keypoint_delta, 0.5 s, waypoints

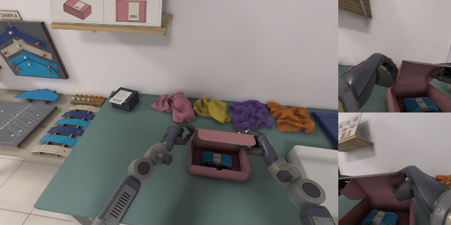R 254 490 392, -71 42 57, 30 -55 78, 1, tips 14 44 118, 23 61 124, 5 61 123, -10 44 58, -22 42 51. L 92 490 420, 86 41 31, 4 55 -83, 0, tips 15 -52 115, 22 -57 121, 5 -55 120, -10 -43 56, -22 -42 51. Base. Head 8 42. Camera 1421, 0 67 74, 100 0 0

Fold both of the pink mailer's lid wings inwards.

R474519490496488504491491495t505521489i498484494m500486494r500500498l501499501 L503518476501493508501490506t503491495i500508498m501505498r500501501l501500500 B500500500 E500500
